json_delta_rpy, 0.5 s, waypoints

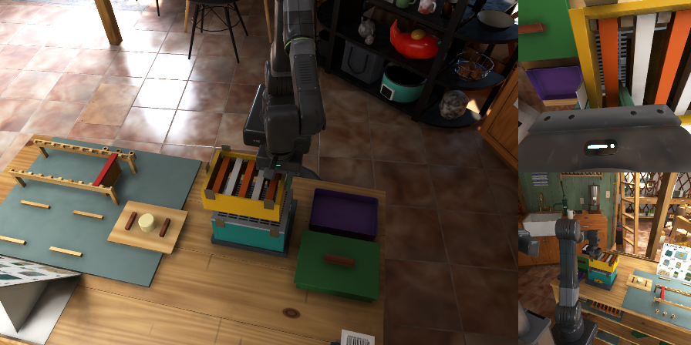R 540 78 1080, 0 1 -100, 0 -100 -1, 39. Base. Camera 1162 174 1893, -62 -15 -77, -22 98 -1

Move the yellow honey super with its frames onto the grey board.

{"arm": {"position": {"x": -47.0, "y": -131.1, "z": 17.5}, "rotation": {"roll": -0.7, "pitch": -0.1, "yaw": 0.0}, "grip": 0.01}}
